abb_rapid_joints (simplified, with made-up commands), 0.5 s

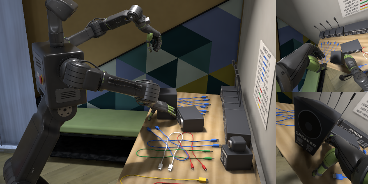R joints 71 12 -105 79 -158 63 -65, 576 7 27, 20 21 -96, 95 -27 14, 96, tips 15 -22 118, 13 110 119, 2 117 119, -12 117 116, -28 114 95. L joints 105 23 -76 88 -110 94 -118, 548 58 411, 0 0 -100, -100 0 0, 20, tips 15 -29 125, 21 -64 125, 4 -64 125, -12 -65 122, -28 -67 109. Torso joints 460. Base. Camera -301 -1407 794, 43 83 -35, 89 -46 0
T_ROB_R: MoveAbsJ [70.7,12.4,-105.4,79.3,-158.3,62.7,-64.7], v10, fine, tool0;
T_ROB_R: g_MoveTo 96.0;
T_ROB_R: Set_thumb [14.6,-22.3,117.9];
T_ROB_R: Set_index [12.6,110.3,118.5];
T_ROB_R: Set_middle [1.9,116.8,119.2];
T_ROB_R: Set_ring [-12.3,117.3,115.5];
T_ROB_R: Set_little [-27.7,113.9,95.1];
T_ROB_L: MoveAbsJ [105.0,22.6,-75.7,87.7,-110.5,94.4,-118.3], v10, fine, tool0;
T_ROB_L: g_MoveTo 20.1;
T_ROB_L: Set_thumb [15.0,-29.1,124.6];
T_ROB_L: Set_index [21.0,-64.1,125.4];
T_ROB_L: Set_middle [4.1,-64.2,125.0];
T_ROB_L: Set_ring [-12.5,-65.1,121.7];
T_ROB_L: Set_little [-27.7,-66.8,109.1];
Set_torso [460.2];
Set_base [0.0,0.0,0.0];

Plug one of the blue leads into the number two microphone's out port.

T_ROB_R: MoveAbsJ [71.0,12.1,-105.5,78.4,-157.4,60.3,-66.6], v20, fine, tool0;
T_ROB_R: Set_thumb [14.7,-22.4,117.8];
T_ROB_R: Set_index [30.3,121.8,115.5];
T_ROB_R: Set_middle [3.8,116.6,119.3];
T_ROB_R: Set_little [-27.7,114.2,95.5];
T_ROB_L: MoveAbsJ [105.1,22.8,-75.6,88.0,-110.4,94.5,-118.2], v10, fine, tool0;
T_ROB_L: g_MoveTo 20.2;
T_ROB_L: Set_thumb [15.1,-28.7,124.6];
T_ROB_L: Set_index [21.0,-64.5,124.8];
T_ROB_L: Set_middle [4.1,-63.9,125.5];
T_ROB_L: Set_ring [-12.5,-65.0,121.7];
T_ROB_L: Set_little [-27.6,-66.6,109.0];
Set_base [0.3,0.2,0.1];
